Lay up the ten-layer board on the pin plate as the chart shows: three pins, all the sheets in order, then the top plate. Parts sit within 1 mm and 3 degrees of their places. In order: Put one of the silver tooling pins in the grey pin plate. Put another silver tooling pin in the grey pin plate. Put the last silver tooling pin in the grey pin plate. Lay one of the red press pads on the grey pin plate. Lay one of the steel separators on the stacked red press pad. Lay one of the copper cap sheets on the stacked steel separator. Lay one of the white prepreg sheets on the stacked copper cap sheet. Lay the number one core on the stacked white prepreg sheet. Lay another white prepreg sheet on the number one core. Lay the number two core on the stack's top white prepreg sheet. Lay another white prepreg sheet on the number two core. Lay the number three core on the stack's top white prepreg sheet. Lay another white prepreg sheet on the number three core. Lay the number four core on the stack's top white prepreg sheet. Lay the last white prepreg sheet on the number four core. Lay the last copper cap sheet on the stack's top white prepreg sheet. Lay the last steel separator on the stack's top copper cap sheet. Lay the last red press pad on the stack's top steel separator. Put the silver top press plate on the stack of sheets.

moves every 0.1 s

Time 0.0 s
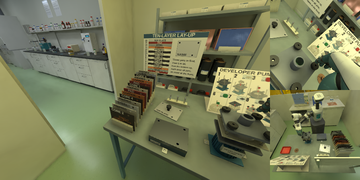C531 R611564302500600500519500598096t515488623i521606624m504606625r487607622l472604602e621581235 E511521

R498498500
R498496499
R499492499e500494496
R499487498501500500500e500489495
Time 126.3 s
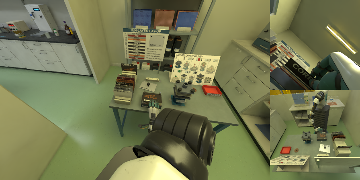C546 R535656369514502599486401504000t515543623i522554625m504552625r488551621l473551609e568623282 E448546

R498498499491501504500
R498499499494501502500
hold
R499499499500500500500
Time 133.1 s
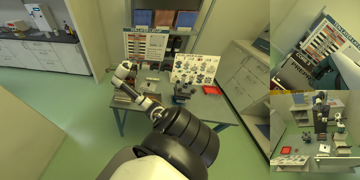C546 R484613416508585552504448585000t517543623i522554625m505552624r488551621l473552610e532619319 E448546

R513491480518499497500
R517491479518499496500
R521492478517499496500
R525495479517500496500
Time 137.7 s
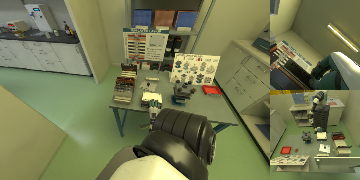C546 R535656369511505599487401506000t516543623i521554625m506552624r488551621l473552610e571621282 E448546

R499498499495500502500
R499499500498500501500
hold
hold
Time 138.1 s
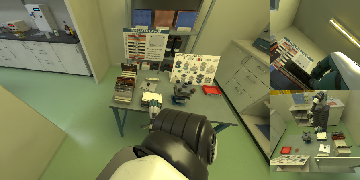C546 R536656369512510599489401511000t516543623i521554625m506552624r488551621l473552610e572620281 E448546

Rt500524488i498484492m499493496r500499500
Rt500509497i499494498m500498499r500499500
Rt500499500i501501500m500501500r500501500l500501500
Rt501497500i503503500m501503500r500503500l500503500
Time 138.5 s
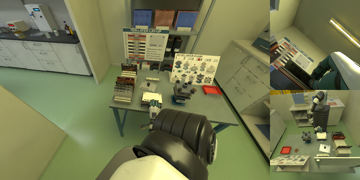C546 R536656369512510599489401511000t516541624i520554625m505553624r488552622l473552610e573620281 E448546

hold
Rr500502500
R498498496i501500500l500501500
R495498479
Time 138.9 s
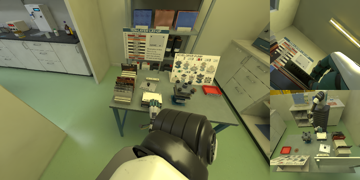C546 R535656369512510599489401511003t516539624i521557625m506556624r488554622l473555610e573620280 E448546

R491497463m500499500
R487487472498503501500
R483476494495505502500t499498500i499501500m499501500r500504500l500506500
R477474519493506503500m499502501
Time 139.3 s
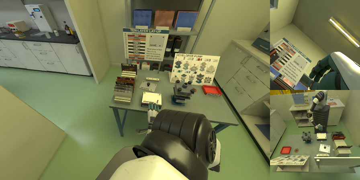C546 R531651359515514598491402515002t516539624i522556625m505555624r488555621l473556610e575619273 E448546

R473476535492506503500t499497501i499501501
R472479542492505503500m499502501
R473480544492504503500
R475480544493503503500
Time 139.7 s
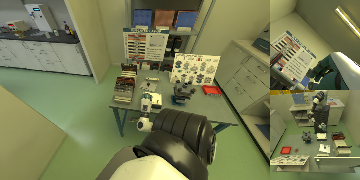C546 R520643375522526594498404527007t515536625i521558626m504558625r488558622l472561610e570622281 E448546

R476479544492503503500
R477479544492503503500
R477479544492502503500
R478479546491502503500
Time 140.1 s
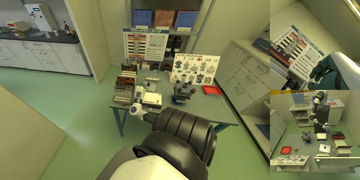C546 R511635395524538589503408538007t515536625i521558626m504558625r488558622l472561610e560624294 E448546

R479479546491502503500
R479478546491501503500
R479478546490500503500
R480479545490500504500
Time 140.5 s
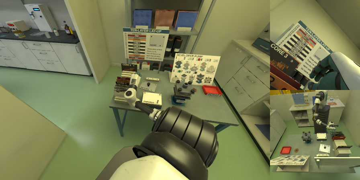C546 R502627414523551583508414551007t515536625i521558626m504558625r488558622l472561610e547623307 E448546

R481479546490500504500
R482479546489500504500
R483478547488500504500
R484479547487499504500
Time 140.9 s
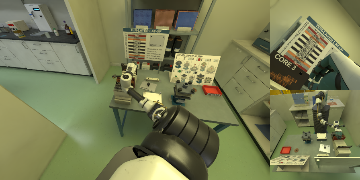C546 R494619434520565573513424564007t515536625i521558626m504558625r488558622l472561610e531618320 E448546

R485480546487498505500
R488484542486498505500
R490490537485497505500
R493501528485497505500
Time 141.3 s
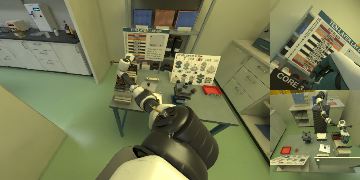C546 R489613453513581558515441579007t515536625i521558626m504558625r488558622l472561610e514603333 E448546

R496511516486497504500
R498516506491498502500
R500514500
R501512497
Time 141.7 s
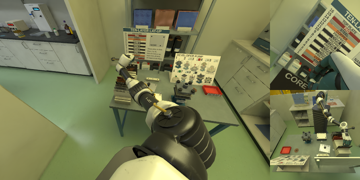C546 R487620457508588547514452587007t515536625i521558626m504558625r488558622l472561610e507595337 E448546

R501508497
R501507498
R501505498
R500503498
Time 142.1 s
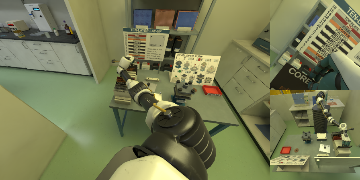C546 R487624457508588547514452587007t515536625i521558626m504558625r488558622l472561610e507596337 E448546

R500502498
hold
hold
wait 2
R501497497
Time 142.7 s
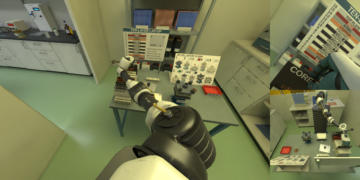C546 R487625457508588547514452587007t515536625i521558626m504558625r488558622l472561610e507596337 E448546

R502497496
R502497496
hold
R501497497
